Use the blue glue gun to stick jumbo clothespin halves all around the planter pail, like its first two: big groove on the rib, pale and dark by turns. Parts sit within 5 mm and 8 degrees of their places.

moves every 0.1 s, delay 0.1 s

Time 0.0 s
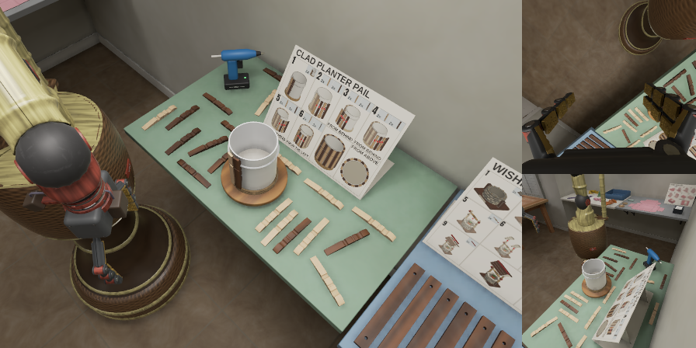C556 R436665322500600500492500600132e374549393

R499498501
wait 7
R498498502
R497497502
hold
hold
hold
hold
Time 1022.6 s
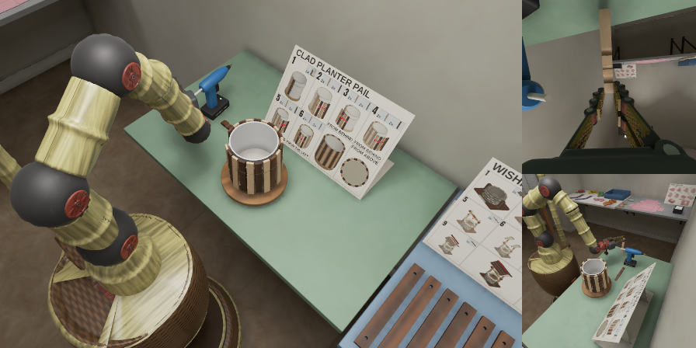C556 R425712483456514588411500455019e435608376

hold
hold
hold
hold
R500503498
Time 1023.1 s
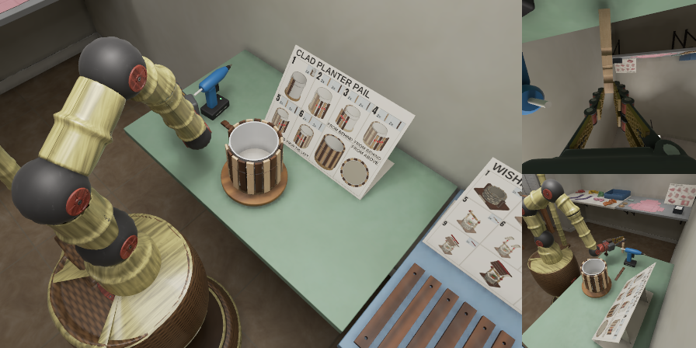C556 R424713483456511589411500455019e436611379

R501507496
R503509492
R506508488499500499500
R509506482497500498500
R511508477493500497500
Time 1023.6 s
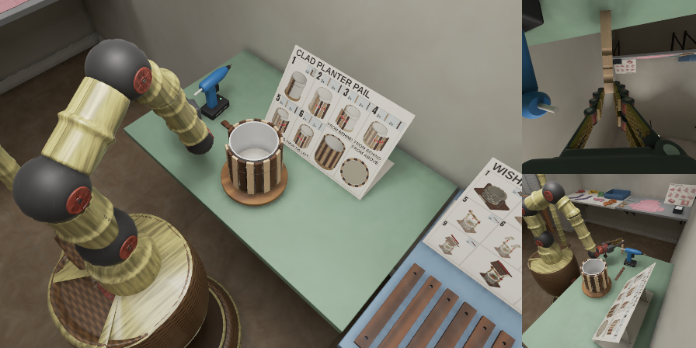C556 R426716480455511589411500455019e438613380

R513513473489500495500
R513512472487500493500
R513515472484500492500
R512517474483500491500
R510518479483500491500
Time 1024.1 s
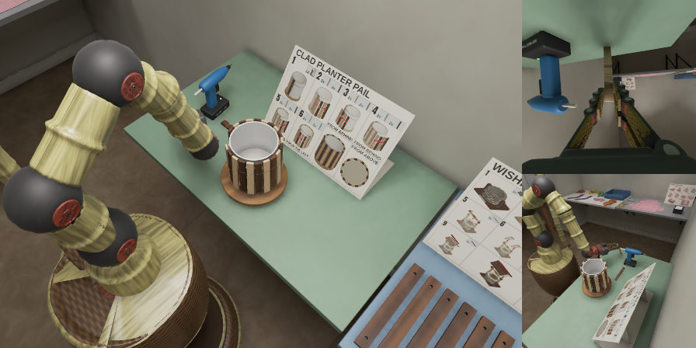C556 R433722466458533584411500455019e438606370

R508517484483500491500
R506517487482500491500
R505516489482500491500
R504515490483500491500
R504514492483500491500
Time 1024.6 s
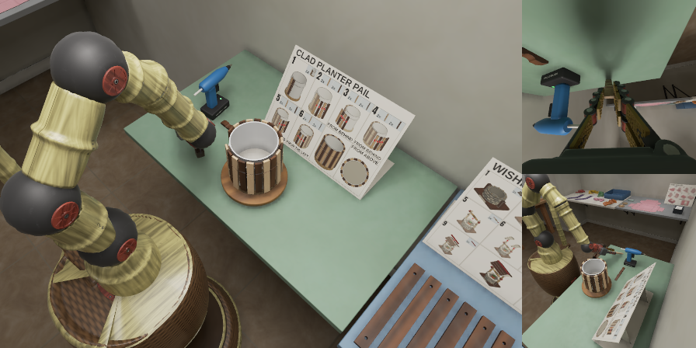C556 R436732459465563569411500455019e434599365

R503514494483500491500
R502513496483500492500
R501511497484500492500
R500510498484500491500
R500509499483500491500
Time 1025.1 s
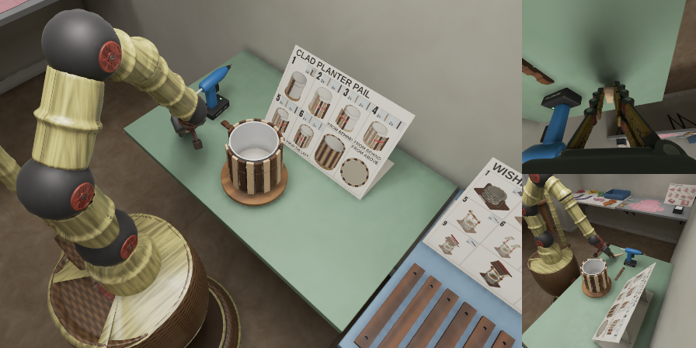C556 R438740457476585547411500455019e432593371

R499507500483500492500
R499506500484500492500
R499506500485500492500
R500505500487500493500e495504526
R500504499489500494513e496505522
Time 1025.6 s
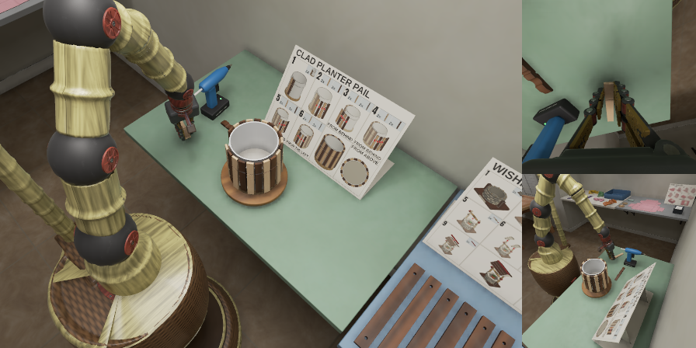C556 R437743457488596523411500455019e430590384

R501501499493500496500e497505515
R500500498
hold
hold
hold
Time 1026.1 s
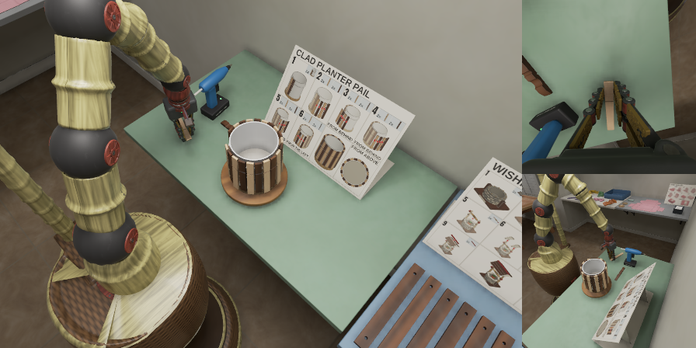C556 R437745458494599513411500455021e428591389

hold
hold
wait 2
R501492498
R499484497499500499540
R492474495493497497540
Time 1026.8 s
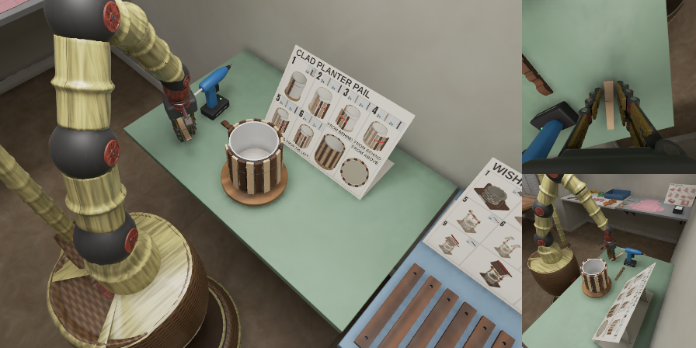C556 R437743457494599513411500455032e428590388

R484468496486494493540
R479469506476489485540
R480473519468486478540
R490478534467486475538
R500481542470487476500
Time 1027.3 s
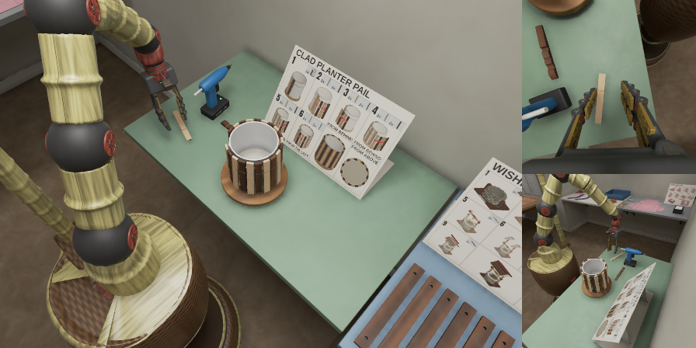C556 R429729461518596476420500441055e418592395

R509482545474488477500
R516483549477489478500
R522485552480490479500
R526488553484491482500
R526491547488492485500
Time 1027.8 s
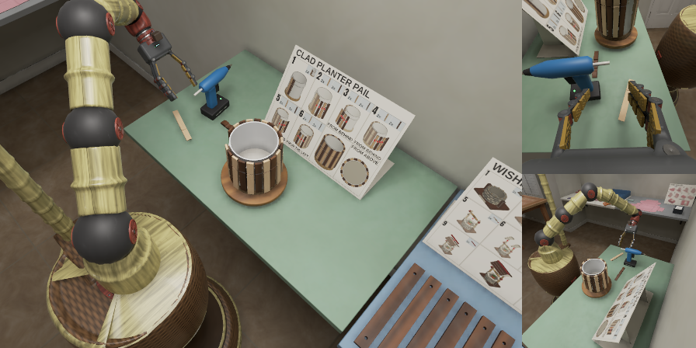C556 R436721488556564448433499426080e407623428

R520493533492494489500
R513495519496496492500
hold
R502498500
R500498498500499499500
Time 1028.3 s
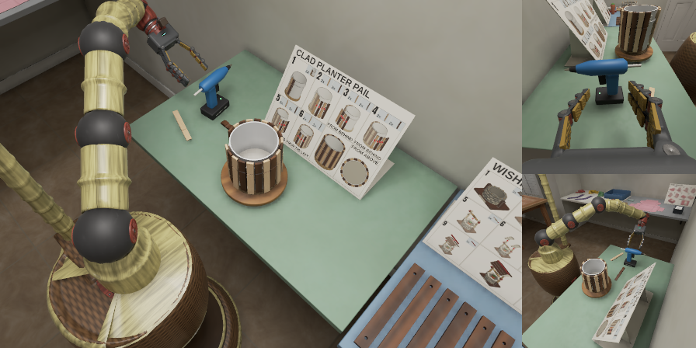C556 R443719501567551446438500422080e406645439

R500499499
hold
R502500497
R505501494
R509504490500499500500
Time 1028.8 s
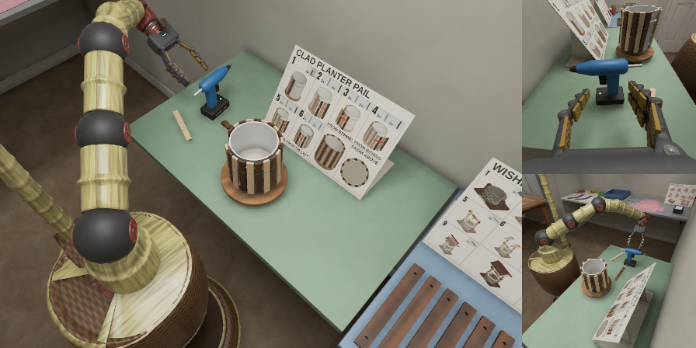C556 R443719501568550447438500421080e406645440

R516510486500498500500
R521514482500497500500
R524515481
R523514481
R521512483
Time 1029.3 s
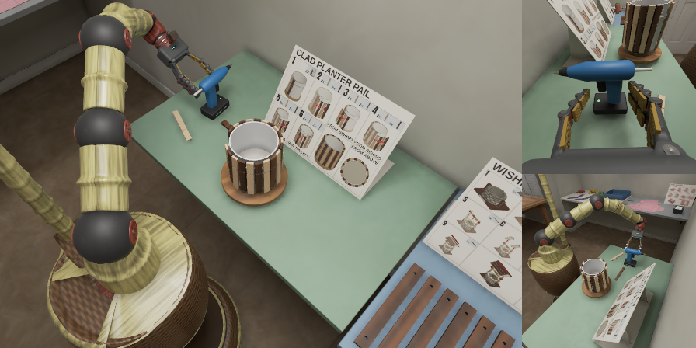C556 R453726493570550449441500419080e410639437

R516510486
R510505491
R505502495
hold
hold
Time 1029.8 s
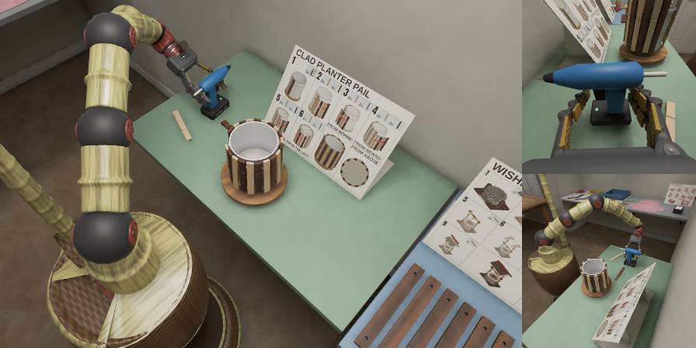C556 R460731489570550449441500419080e414637436

R500498498500500500482
hold
hold
hold
hold
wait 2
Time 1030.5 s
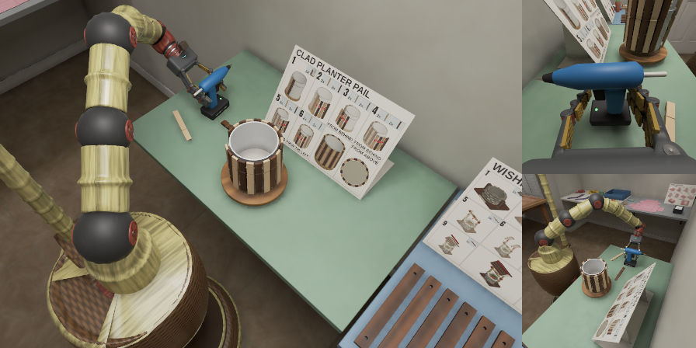C556 R460731489570550449441500420071e414637436

hold
R500498499500500500491
hold
hold
hold
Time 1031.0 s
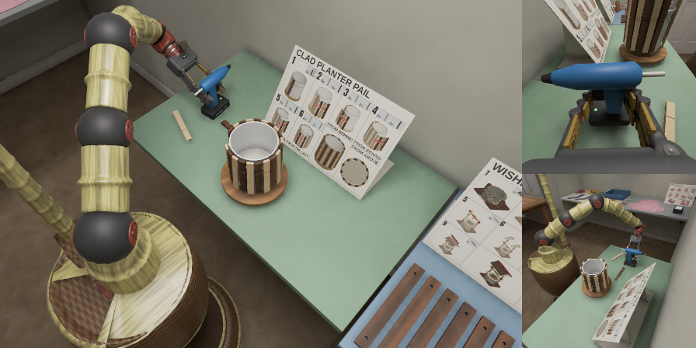C556 R460731489570550449441500420054e414637436

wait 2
R500495498
R500490497
R498483492500503501500
R496479483499506501500
R492480471499512501500
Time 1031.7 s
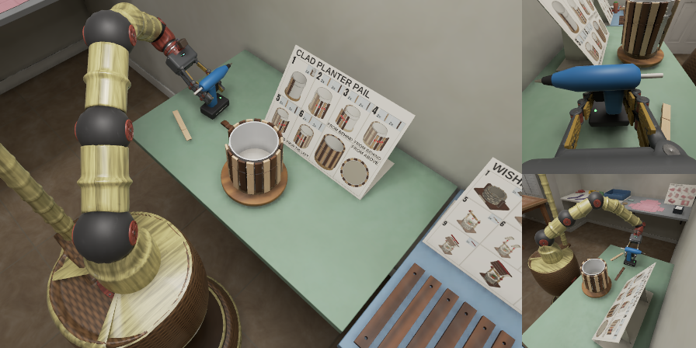C556 R459727487568550446438499421054e414635435

R489485460498517501500
R487487453498520502500
R486488451498522503500
R486488450498523503500
R485489450498523504500
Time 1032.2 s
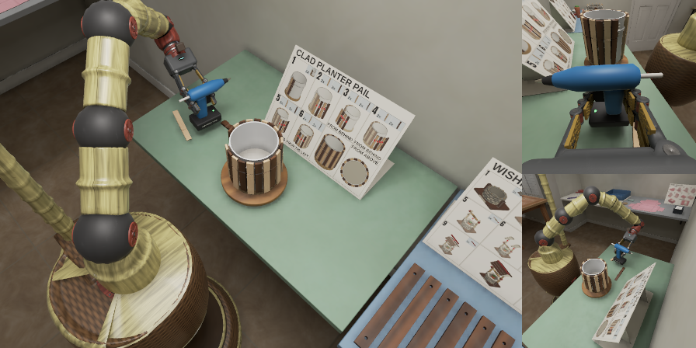C556 R453720465546551427417495444054e418626429

R485488450498522504500
R485488450498522504500
R485488450498523503500
R486489451499523503500
R486489454499522504500
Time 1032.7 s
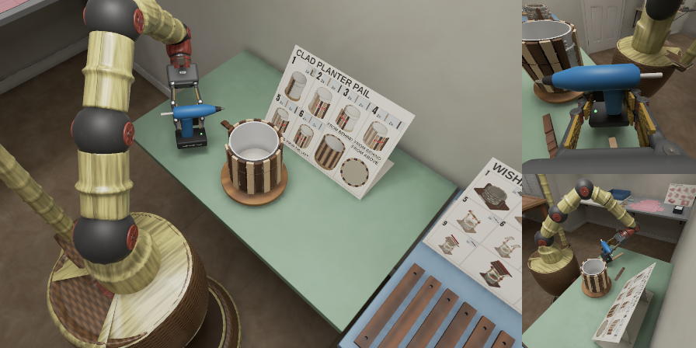C556 R445716439511550414403488480054e426614420

R487489456499520504500
R490491466500515503500
R493493478500510502500
R496496490500505501500
R499498497
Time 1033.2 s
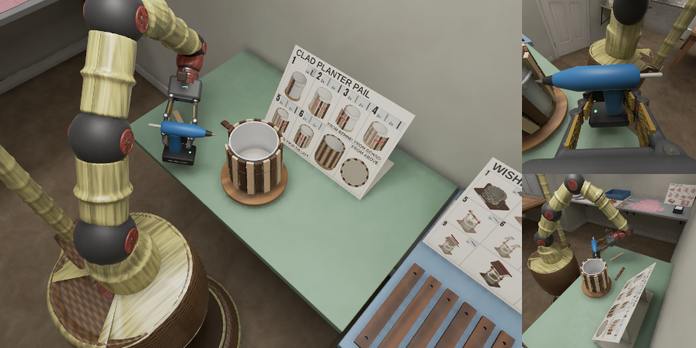C556 R440712422485550414402483507054e433605408

hold
hold
hold
R504498497
R508499497
R512500496500501500500
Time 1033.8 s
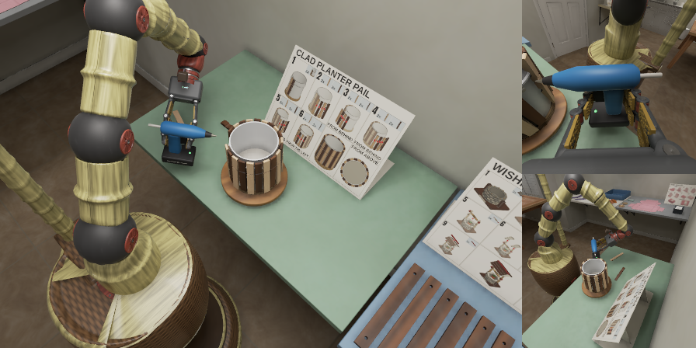C556 R441712422485550415402483507054e434604408

R515501496
R514501496
R510500497
hold
R501498498
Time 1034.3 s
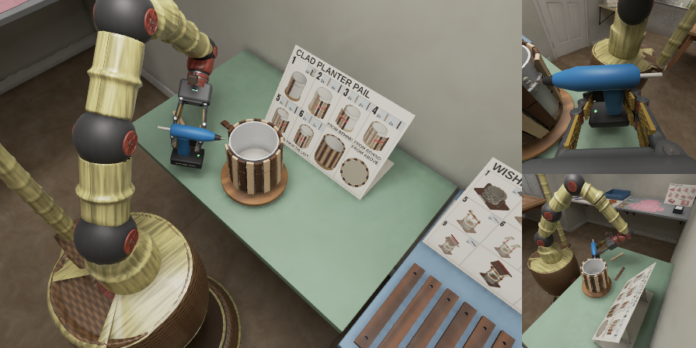C556 R447714421484549415402483508054e437605408

R500498498500500500494
hold
hold
hold
hold
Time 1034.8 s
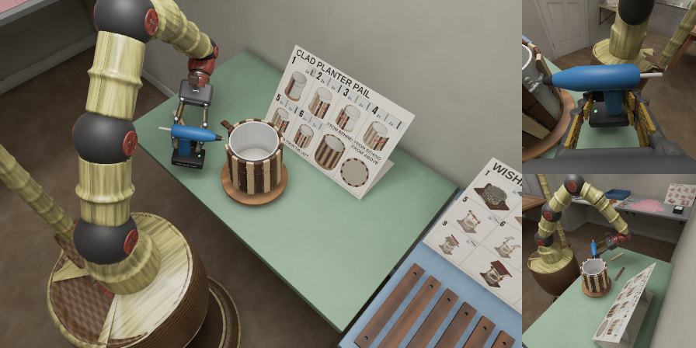C556 R447714421484549415402483508053e438605408

hold
R500498499
R500501499
R500504499
R500507499
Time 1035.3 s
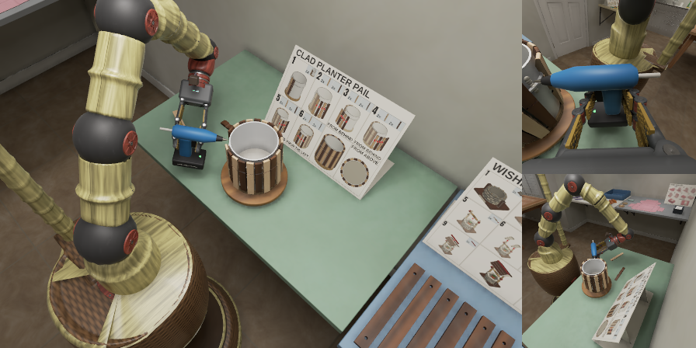C556 R447715421484549415402483508048e438606408

R500508499
R500509499
R500509498
R500508498
R500506498500500500505
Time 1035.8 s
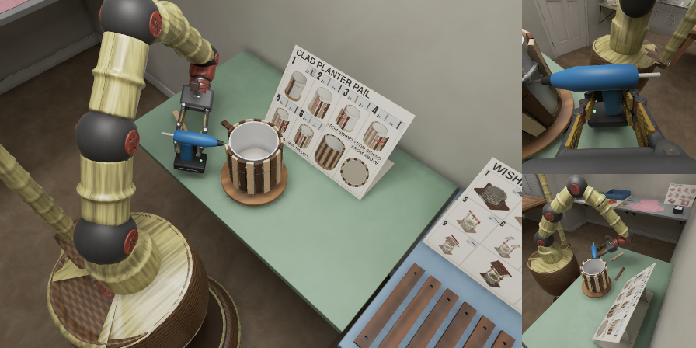C556 R447720421484549415402483508048e438608411

R500503499
hold
hold
hold
hold
R497495499
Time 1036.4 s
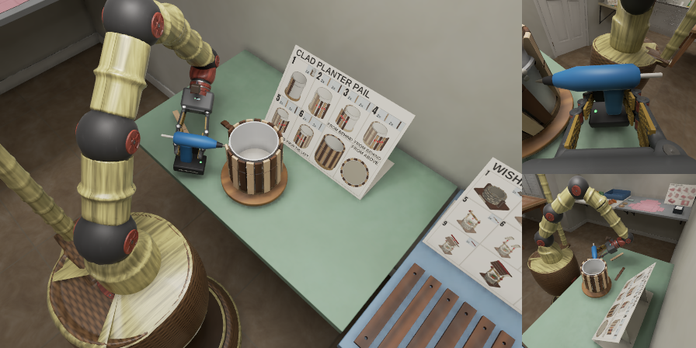C556 R447722421484549414402483509054e439610412

R493492501500499500500
R489489507500496500500
R490489516500493499500
R498494533500486497500
R507500547500480496500
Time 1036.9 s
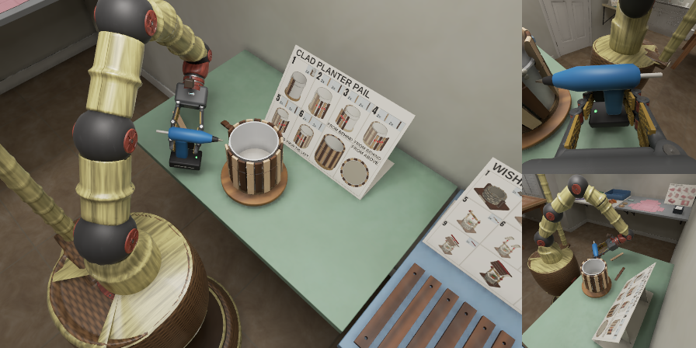C556 R444719423487549414402483505054e435609412

R513504557501476496500
R517505560501474496500
R518506561502473496500
R518506561502472495500
R518506562503472495500
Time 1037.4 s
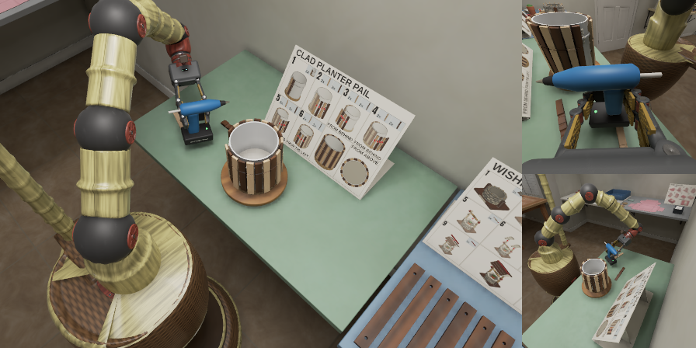C556 R450721454528550418408491463054e424623426

R517506561503473496500
R516507556503475497500
R513509547503478497500
R509511530503485498500
R505512515502492499500
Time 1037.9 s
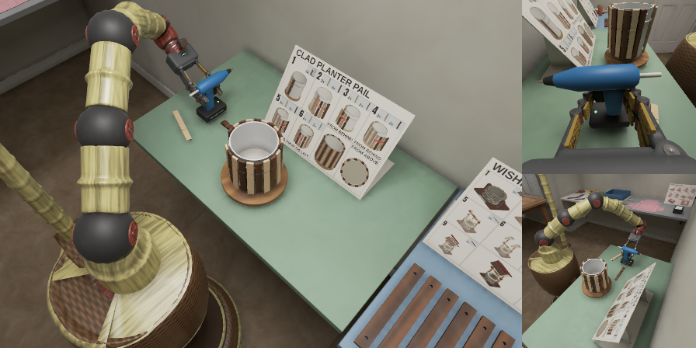C556 R458726484563550441432498426054e415636435

R503510504
R501507500501498500526
R501504499
hold
hold
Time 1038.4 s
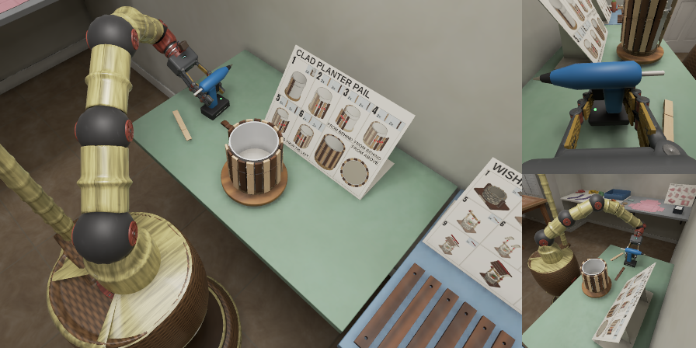C556 R459731488568550446438500422054e414639436

R501500498
hold
hold
hold
hold
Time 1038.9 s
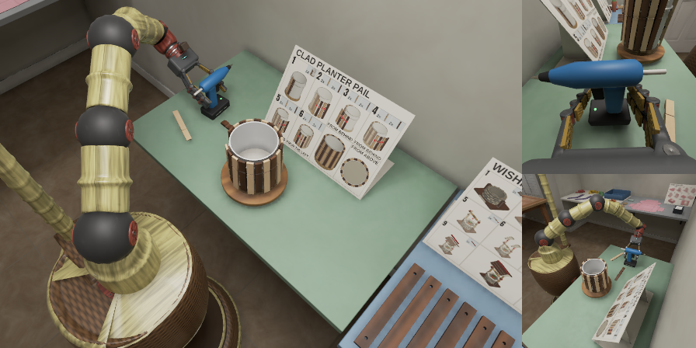C556 R460732488568550446438500421080e414639436

hold
R496496501
R492493505
R485488510
R480484515
R474481518
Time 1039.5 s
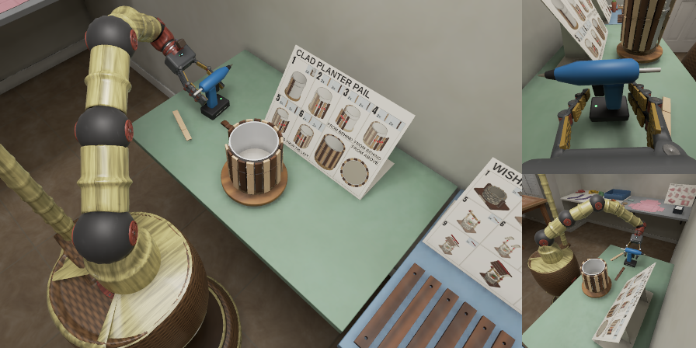C556 R457730490568550446438500421080e413640437

R470480518502501502460
R468485510507505508460
R469492500514509515460
R473502486520512522500
R476509477526515526460
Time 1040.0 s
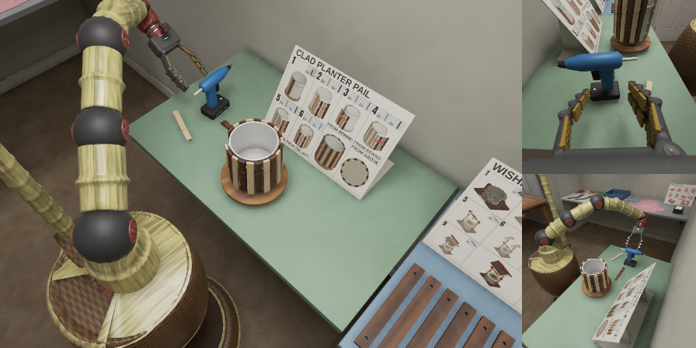C556 R441723498559562448433501426078e408638436

R477511473529516526465
R477512473530517525500
R477515475530516523500
R482519480526513518500
R488521484519510513500
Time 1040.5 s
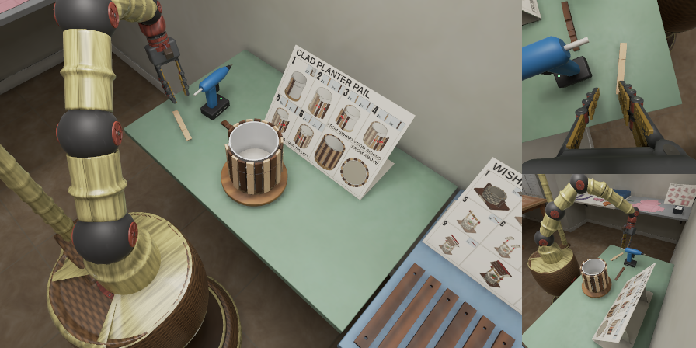C556 R428730486515597479416501446036e417606411

R494519491510506507500
R498513496504502503500
R500506498
hold
hold
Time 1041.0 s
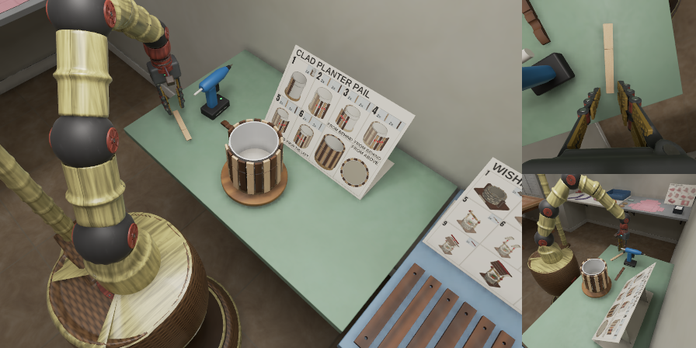C556 R425738483502600496411500454036e420601405

hold
R500503498500500500496
R500507498
R500511497
R500511497
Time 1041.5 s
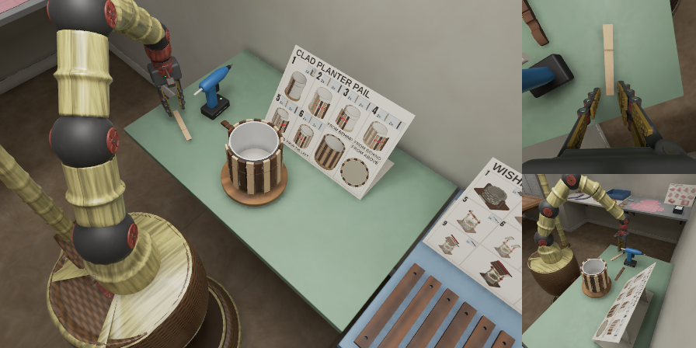C556 R425739482502600496411500454036e420602405

R500510497
R500506498
hold
hold
R500497499500500500484
